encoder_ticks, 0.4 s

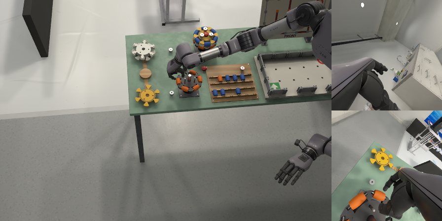R joints 20 32 61 20 -74 26, 464 -573 931, -34 20 -92, 69 -61 -38, 19, tips 15 23 124, 23 70 126, 5 44 72, -11 40 65, -27 38 58. L joints -18 8 125 159 25 -167, 485 216 1096, 72 25 -65, -69 13 -71, 96, tips 15 12 123, 26 -105 124, 5 -106 125, -16 -106 122, -40 -102 103. Torso joints 632. Base. Camera 1224 351 2556, -30 -41 -86, -82 57 1
2281,2413,2742,2276,1205,2343,19,15,23,124,23,70,126,5,44,72,-11,40,65,-27,38,58,1843,2141,3472,3852,2332,147,96,15,12,123,26,-105,124,5,-106,125,-16,-106,122,-40,-102,103,632,0,0,2048

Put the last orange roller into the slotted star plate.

2005,2532,3111,2343,1186,2549,19,15,23,124,22,70,126,5,43,74,-11,40,66,-27,38,60,1842,2141,3472,3851,2332,148,96,15,12,123,26,-105,124,5,-106,125,-16,-106,122,-40,-102,103,632,0,0,2048
